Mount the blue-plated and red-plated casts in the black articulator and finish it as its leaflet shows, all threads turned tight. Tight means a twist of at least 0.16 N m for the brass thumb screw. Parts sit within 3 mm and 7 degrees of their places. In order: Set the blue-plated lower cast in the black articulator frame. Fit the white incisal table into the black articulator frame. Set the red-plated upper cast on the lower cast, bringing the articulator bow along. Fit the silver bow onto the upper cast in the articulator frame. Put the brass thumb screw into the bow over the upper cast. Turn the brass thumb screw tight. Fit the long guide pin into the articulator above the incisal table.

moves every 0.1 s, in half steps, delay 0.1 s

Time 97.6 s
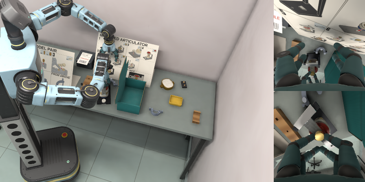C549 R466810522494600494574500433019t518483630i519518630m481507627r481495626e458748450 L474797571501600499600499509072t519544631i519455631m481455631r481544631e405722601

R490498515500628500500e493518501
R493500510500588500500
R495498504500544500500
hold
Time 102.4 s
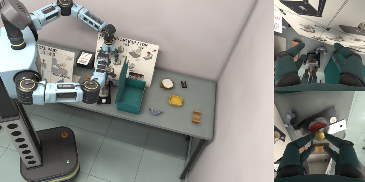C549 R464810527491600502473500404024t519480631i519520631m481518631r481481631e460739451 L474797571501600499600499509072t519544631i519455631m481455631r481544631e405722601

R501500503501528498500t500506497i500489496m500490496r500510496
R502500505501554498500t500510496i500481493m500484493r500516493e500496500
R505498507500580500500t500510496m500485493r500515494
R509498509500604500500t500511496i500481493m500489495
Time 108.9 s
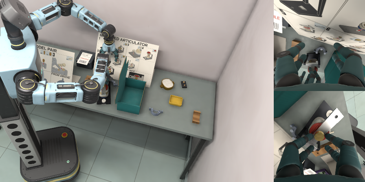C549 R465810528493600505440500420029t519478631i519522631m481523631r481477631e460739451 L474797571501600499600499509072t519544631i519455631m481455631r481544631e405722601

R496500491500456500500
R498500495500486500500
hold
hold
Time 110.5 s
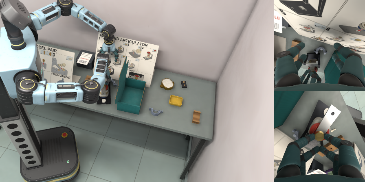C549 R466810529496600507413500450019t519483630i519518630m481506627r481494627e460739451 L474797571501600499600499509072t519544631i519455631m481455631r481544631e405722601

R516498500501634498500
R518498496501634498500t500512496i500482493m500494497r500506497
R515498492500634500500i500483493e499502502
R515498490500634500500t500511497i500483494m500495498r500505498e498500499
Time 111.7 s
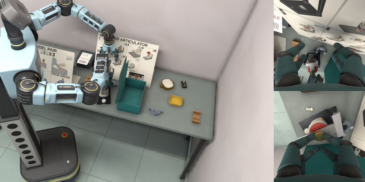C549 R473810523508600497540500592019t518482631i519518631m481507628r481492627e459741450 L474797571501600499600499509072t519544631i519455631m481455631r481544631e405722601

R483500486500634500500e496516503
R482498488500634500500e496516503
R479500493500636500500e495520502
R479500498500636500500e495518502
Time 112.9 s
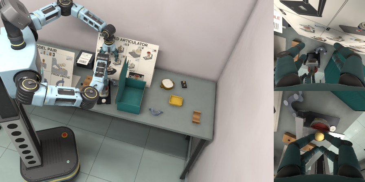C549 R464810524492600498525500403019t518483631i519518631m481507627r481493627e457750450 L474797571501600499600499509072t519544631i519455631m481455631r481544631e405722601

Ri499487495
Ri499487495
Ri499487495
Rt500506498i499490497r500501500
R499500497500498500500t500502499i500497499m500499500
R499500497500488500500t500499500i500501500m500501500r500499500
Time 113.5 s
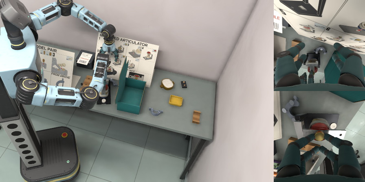C549 R464810525491600499513500401019t518483631i519518631m481507627r481493627e457751450 L474797571501600499600499509072t519544631i519455631m481455631r481544631e405722601

R500498491500450500500t500497500i500503500m500503500r500497500
R504498484500406500500t500495500i500505500m500505500r500495500
R508498481500378500500
R511498483500366500500t500498500i500502500m500508501r500493501e507478504
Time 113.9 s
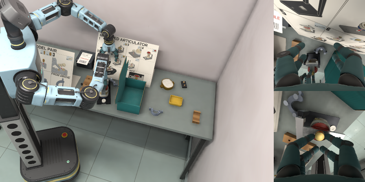C549 R464810524492600497540500408025t518480631i519521631m481509627r481491628e457750450 L474797571501600499600499509072t519544631i519455631m481455631r481544631e405722601

R515498485500364500500i500499500m500509502r500492502e507476504
R517498489500364500500i500499500m500509503r500491503e507476504
R517498493500364500500m500507502e505480503
R517498498500364500500m500505502r500495502e504482505
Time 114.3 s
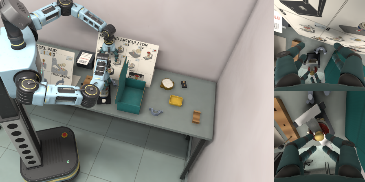C549 R467810521497600492591500458029t518478631i519523631m481516629r481484629e458746450 L474797571501600499600499509072t519544631i519455631m481455631r481544631e405722601

R518498501500364500500r500497501e504484502
R518498505500364500500e504484502
R514498508500364500500e503486506
R511498513500364500500r500499500e503486504
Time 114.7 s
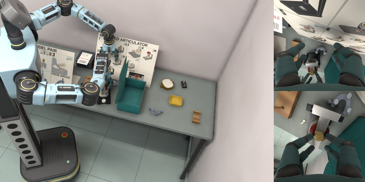C549 R471810522505600493586500550029t518478631i519523631m481522631r481478631e459743450 L474797571501600499600499509072t519544631i519455631m481455631r481544631e405722601

R508498515500364500500e502488501
R505498516500364500500e502488501
R500498516500364500500
R496500516500364500500
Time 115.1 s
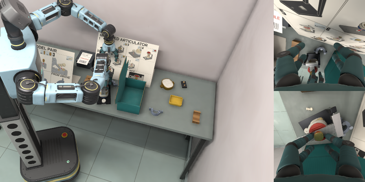C549 R473810525509600498519500598029t518478631i519523631m481522631r481478631e460741451 L474797571501600499600499509072t519544631i519455631m481455631r481544631e405722601

R491500516500364500500
R490500515500364500500
R486498513500364500500e501492503
R484498509500364500500
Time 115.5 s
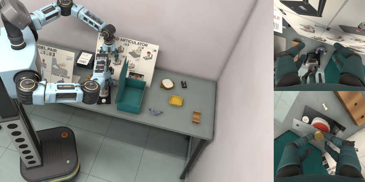C549 R472810528507600505439500579029t518478631i519523631m481522631r481477631e460740450 L474797571501600499600499509072t519544631i519455631m481455631r481544631e405722601

R481498506500364500500
R478500502502364501500
R479500498502364501500e500500504
R480500494502372501500e500496504
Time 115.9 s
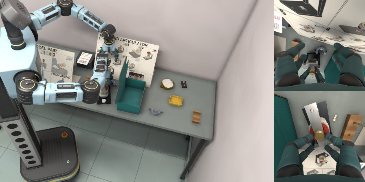C549 R469810530500600508400500507029t518478631i519523631m481522631r481477631e460740450 L474797571501600499600499509072t519544631i519455631m481455631r481544631e405722601

R485498494500410500500
hold
R497500496501486498500
R499500497
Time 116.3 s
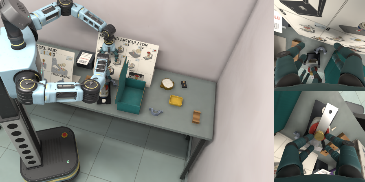C549 R466810529495600507414500449029t518478631i519523631m481522631r481477631e460739451 L474797571501600499600499509072t519544631i519455631m481455631r481544631e405722601

hold
hold
hold
R498498499500502500500t500505500i500495500m500495500r500505500
R498498499500504500500
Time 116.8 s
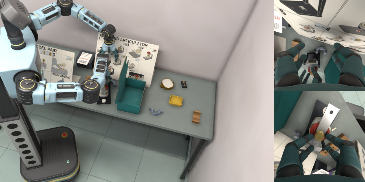C549 R466810529496600508415500448029t518478631i519523631m481522631r481477631e460739451 L474797571501600499600499509072t519544631i519455631m481455631r481544631e405722601

R499498497500506500500m500495500r500505500
R499500497500508500500t500501500i500499500m500499500r500501500
R501500498500516500500t500504498i500492497m500493497r500507497
R503500499500528500500t500509497i500486495m500487495r500513495
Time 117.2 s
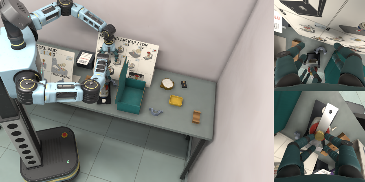C549 R466810529496600508412500452022t518481631i519520631m481518631r481482631e460739451 L474797571501600499600499509072t519544631i519455631m481455631r481544631e405722601

R506498501500554500500t500511496i500483494m500485494r500515494
R509498500500580500500t500511496i500482493m500487495r500512495
R514498499500608500500t500509497i500485495m500495499r500505499
R516498495500626500500t501511497i500483494m500495499r500505499e500500500
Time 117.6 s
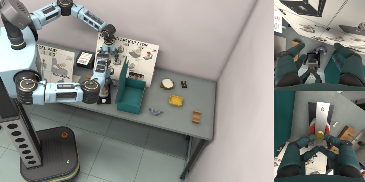C549 R468811530499600509401500487019t518483630i519518631m481506627r481493627e460740451 L474797571501600499600499509072t519544631i519455631m481455631r481544631e405722601

R517498493500638500500t501512496i500481493m500494498r500506498e500498504
R516498488500642500500t501513495i500480492m500493496r500508496e500498504
R513498484500642500500t500512496i500482493m500494497r500506497
R510498481500642500500t500510496i500485494m500496498r500504498
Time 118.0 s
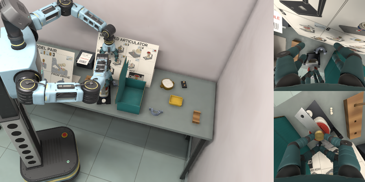C549 R472811529505600506425500566019t519483631i519518631m481506627r481494627e460739451 L474797571501600499600499509072t519544631i519455631m481455631r481544631e405722601

R506498480500642500500t500509497i500486495m500498499r500502499
R502498479500642500500e498506504
R498498478500642500500i500487495m500498499r500502499e498506504
R493498478500642500500i500486495e498508504
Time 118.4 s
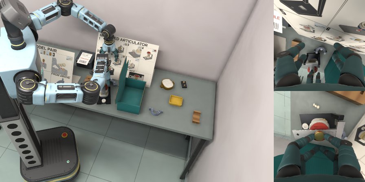C549 R473811525508600500503500600019t519483631i519518631m481506627r481493627e460741450 L474797571501600499600499509072t519544631i519455631m481455631r481544631e405722601

R488498480498642499500e496512503
R486498483498634499500e496512503
R488498489500594500500
hold
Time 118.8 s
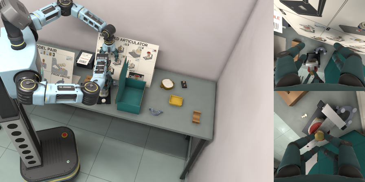C549 R472811522506600494571500570019t518483631i519518631m481506627r481493627e459742450 L474797571501600499600499509072t519544631i519455631m481455631r481544631e405722601

R497498496500514500500t500507498i500490497m500501501r500499501
Rt500506498i500492497m500503501r500497501
Rt500507498i500490497m500501500r500499500
Ri500489496m500499499r500501499
Rt500509497i500487495m500497498r500503498
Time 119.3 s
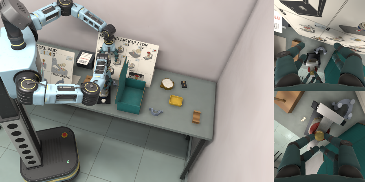C549 R471810522505600493584500555020t518482631i519518631m481508628r481491628e459743450 L474797572501600499600499509072t519544631i519455631m481455631r481544631e405723601

Rt500511496i500484494m500494497r500506497
Rt500508498i500488496m500499500r500501500
Rt500505499i500492498m500503502r500497502
hold
Rm500503501r500497501
Rt500504499i500493498m500503501r500497501
Ri500494498m500503501r500497501
Rt500507497i500490496m500498499r500502499
Rt500511496i500484494m500492496r500508496
R497500496t500512495i500481493m500489495r500511495
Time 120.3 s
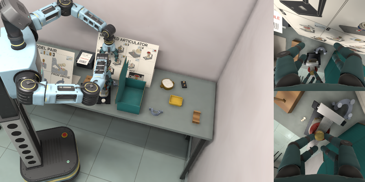C549 R471810522505600493584500555020t518482631i519518631m481511629r481489629e459743450 L474797571501600499600499509072t519544631i519455631m481455631r481544631e405723601

R497502496t501512495i500480492m500490495r500510495
R497504496500514500500m500493497r500507497
R494502494500538500500
R489502494500558500500t500515494i500476489m500489494r500511494
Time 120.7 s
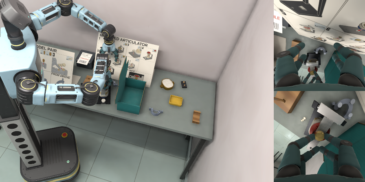C549 R471811521504600493585500553018t519483630i519518631m481506627r481494627e459743450 L474797571501600499600499509072t519544631i519455631m481455631r481544631e405723601

R489502494500568500500t500518492i500471485m500485491r500515491
R488502496500570500500t500521490i500468482m500481488r500519488
R488502496500572500500t500523489i500465480m500478486r500522486
R488502498500572500500t500526486i500461475m500475482r500525482e497506501
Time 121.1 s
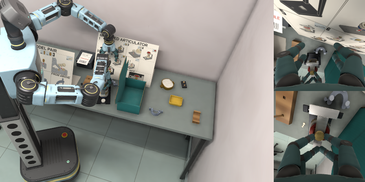C549 R469811521501600492598500518018t518484630i519517630m481505626r481494626e459745450 L474797571501600499600499509072t519544631i519455631m481455631r481544631e405723601

R488502498500572500500t501528485i500459473m500473480r500527480
R489500499500560500500
R494500499500536500500
hold
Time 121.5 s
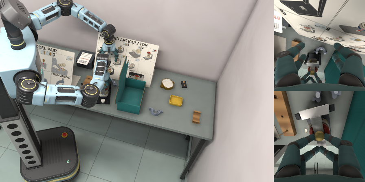C549 R467811521498600492597500476017t518484630i519517630m481505626r481495626e458746450 L474797571501600499600499509072t519544631i519455631m481455631r481544631e405722601

hold
hold
hold
hold
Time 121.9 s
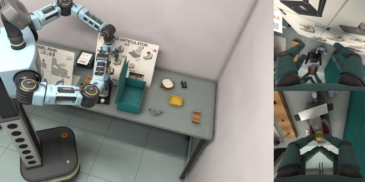C549 R467811521497600492596500471017t518484630i519517630m481505626r481495626e458747450 L474797571501600499600499509072t519544631i519455631m481455631r481544631e405722601

hold
R499500497500504500500t500520491i500469484m500481488r500520488
R497500496500506500500t500506498i500490497m500494497r500506497
Rt500499500i500501500m500501500r500499500
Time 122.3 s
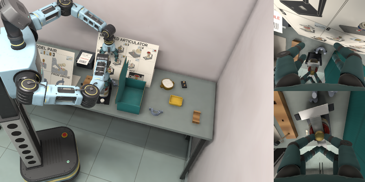C549 R467811521497600492595500470017t518484630i519517630m481505626r481495626e458747450 L474797571501600499600499509072t519544631i519455631m481455631r481544631e405722601

R497498496t500497500i500503500m500503500r500497500
R499496497t500495500i500505500m500506501r500494501
R499490497500498500500t500491501i500508500m500514503r500487503
R498476499m500515503r500486503
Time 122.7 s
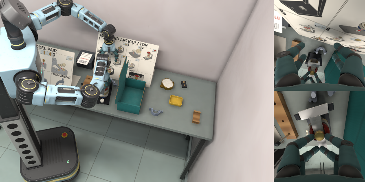C549 R467811521497600492595500468023t518481630i519520631m481507627r481492627e458747450 L474797571501600499600499509072t519544631i519455631m481455631r481544631e405722601

R496462498500496500500t500496501i500503500m500513503r500487503
R485450499500494500500m500508502
R471448498500488500500m500505501r500495501
R447454501500482500500r500497501
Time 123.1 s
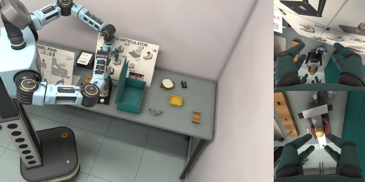C549 R467805521497600492595500470036t518474631i519526631m481522630r481478630e459745449 L474797571501600499600499509072t519544631i519455631m481455631r481544631e405722601

R424466502502474501500e504484502
R399484502503464499500e500496504
R385498502503458499500e496506512
R388508501502460501500e493512517
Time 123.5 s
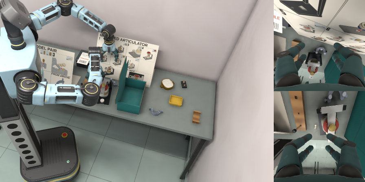C549 R455798522499600493599500485036t518474631i519526631m481525631r481475631e460742449 L474797571501600499600499509072t519544631i519455631m481455631r481544631e405722601

R403510503504466502500
R428510502504474502500
R452506501502482501500
R473504499
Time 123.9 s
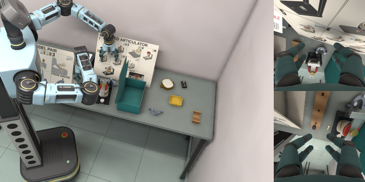C549 R437800522501600495600499507036t518474631i519526631m481525631r481475631e458744452 L474797572501600499600499509072t519544631i519455631m481455631r481544631e405722601

hold
hold
hold
R499508497t500505500i500495500m500496500r500504500
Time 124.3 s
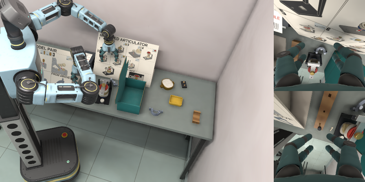C549 R434801523501600495599500511036t518474631i519526631m481525631r481475631e458745453 L474797571501600499600499509072t519544631i519455631m481455631r481544631e405722601

R499520497t500505499i500493499m500494499r500507499
R498540499t500504500i500496500m500496500r500504500
R498554499t500507498i500490498m500491498r500510497
R498556499t501500500i500500501m500501500r500501500
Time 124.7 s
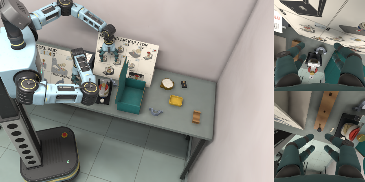C549 R434805523501600495599500511026t518479631i519521631m481521630r481480631e458746453 L474797571501600499600499509072t519544631i519455631m481455631r481544631e405722601

R498548499m500501501r500499501
R498534499
R498520499i500502500r500497501
hold
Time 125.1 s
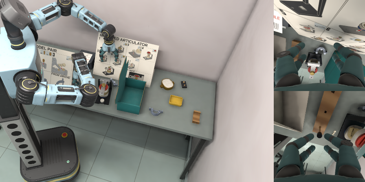C549 R434814523501600495599500511025t519479631i519520631m481521631r481480631e456750453 L474797571501600499600499509072t519544631i519455631m481455631r481544631e405722601

hold
R499500497
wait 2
Rt499504500i500495500m500495500r500506500
hold
Rt500504500m500495500
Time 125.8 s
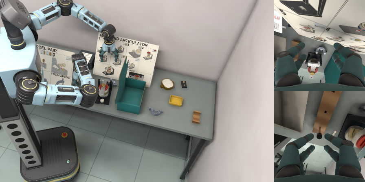C549 R434814523501600495599500511025t519479631i519520631m481520631r481480631e456751453 L474797571501600499600499509072t519544631i519455631m481455631r481544631e405722601

Rt500504500i500495500m500495500r500506500
Rt500504500i500495500m500495500r500506500
Rt500504500m500495500r500506500
Rt500504500i500495500m500495500r500506500
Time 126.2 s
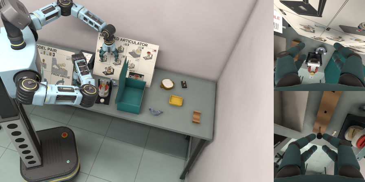C549 R434814523501600495599500511014t519484631i519514631m481514631r481487631e456751453 L474797571501600499600499509072t519544631i519455631m481455631r481544631e405722601

Rt500499500i500501500m500495500r500506500
Rt500499500m500495500r500506500
Rm500495500
Rt500504499i500494498m500495498r500505498
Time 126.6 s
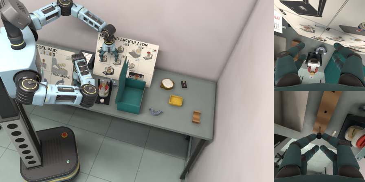C549 R434814523501600495599500511013t519485631i519514631m481509631r481493631e456751453 L474797571501600499600499509072t519544631i519455631m481455631r481544631e405722601

Rt500511496i500482493m500485492r500515492
Rt500518492i500473486m500476485r500525484
Rt500519491i500472484m500474483r500527482
R497496496i500473485
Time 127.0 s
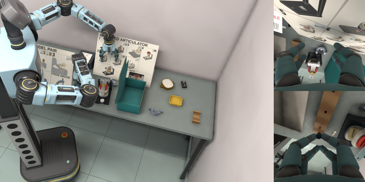C549 R434814523501600495599500511008t519487631i519511631m481506631r481496631e456751453 L474797571501600499600499509072t519544631i519455631m481455631r481544631e405722601

R497494496
R499486497
R498476499
R499462497500502500500
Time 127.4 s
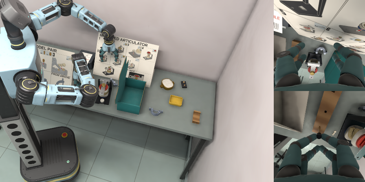C549 R434813523501600495599500511007t519488630i519511631m481506630r481496631e456751453 L474797571501600499600499509072t519544631i519455631m481455631r481544631e405722601

R502448496500504500500e510474499
R508436493500512500500
R514432487499524502500
R527434480499540502500
